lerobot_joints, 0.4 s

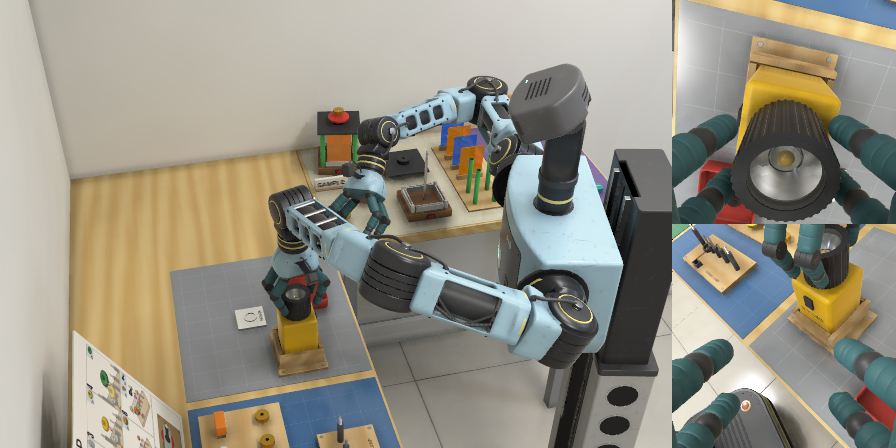R joints 36 86 -32 131 -60 52 -111, 399 -160 203, 22 74 -64, 86 -46 -24, 57, tips 19 -37 131, 19 37 131, -19 36 131, -19 -36 131. L joints 112 2 -114 69 -61 78 86, 507 -28 149, 0 0 -100, 89 45 0, 51, tips 19 33 131, 19 -34 131, -19 -34 131, -19 34 131. Torso joints 643. Base. Camera 379 1243 1302, 3 -79 -61, -100 -3 -1
{"right_j1.pos": 35.8, "right_j2.pos": 86.4, "right_j3.pos": -31.5, "right_j4.pos": 131.4, "right_j5.pos": -60.3, "right_j6.pos": 52.5, "right_j7.pos": -111.2, "right_grip.pos": 51, "right_thumb_x.pos": 18.6, "right_thumb_y.pos": -36.7, "right_thumb_z.pos": 131.3, "right_index_x.pos": 18.6, "right_index_y.pos": 36.5, "right_index_z.pos": 131.1, "right_middle_x.pos": -18.6, "right_middle_y.pos": 36.0, "right_middle_z.pos": 130.9, "right_ring_x.pos": -18.6, "right_ring_y.pos": -36.0, "right_ring_z.pos": 130.9, "left_j1.pos": 111.9, "left_j2.pos": 1.7, "left_j3.pos": -114.2, "left_j4.pos": 68.6, "left_j5.pos": -60.5, "left_j6.pos": 77.9, "left_j7.pos": 85.7, "left_grip.pos": 46, "left_thumb_x.pos": 18.5, "left_thumb_y.pos": 33.2, "left_thumb_z.pos": 131.1, "left_index_x.pos": 18.6, "left_index_y.pos": -34.0, "left_index_z.pos": 130.8, "left_middle_x.pos": -18.6, "left_middle_y.pos": -34.3, "left_middle_z.pos": 131.1, "left_ring_x.pos": -18.6, "left_ring_y.pos": 33.6, "left_ring_z.pos": 131.0, "t1.pos": 642.5, "forward.pos": 0.0, "left.pos": 0.0, "turn_left.pos": 0.0}

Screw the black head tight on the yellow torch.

{"right_j1.pos": 35.7, "right_j2.pos": 86.6, "right_j3.pos": -31.5, "right_j4.pos": 131.5, "right_j5.pos": -60.2, "right_j6.pos": 52.4, "right_j7.pos": -111.3, "right_grip.pos": 51, "right_thumb_x.pos": 18.6, "right_thumb_y.pos": -36.8, "right_thumb_z.pos": 131.3, "right_index_x.pos": 18.6, "right_index_y.pos": 36.7, "right_index_z.pos": 131.1, "right_middle_x.pos": -18.6, "right_middle_y.pos": 36.6, "right_middle_z.pos": 130.9, "right_ring_x.pos": -18.6, "right_ring_y.pos": -36.3, "right_ring_z.pos": 130.8, "left_j1.pos": 111.0, "left_j2.pos": 2.0, "left_j3.pos": -112.8, "left_j4.pos": 68.7, "left_j5.pos": -62.0, "left_j6.pos": 78.8, "left_j7.pos": 74.0, "left_grip.pos": 34, "left_thumb_x.pos": 18.5, "left_thumb_y.pos": 28.8, "left_thumb_z.pos": 131.1, "left_index_x.pos": 18.6, "left_index_y.pos": -25.7, "left_index_z.pos": 130.8, "left_middle_x.pos": -18.6, "left_middle_y.pos": -26.0, "left_middle_z.pos": 131.2, "left_ring_x.pos": -18.6, "left_ring_y.pos": 32.1, "left_ring_z.pos": 131.1, "t1.pos": 642.5, "forward.pos": 0.0, "left.pos": 0.0, "turn_left.pos": 0.0}
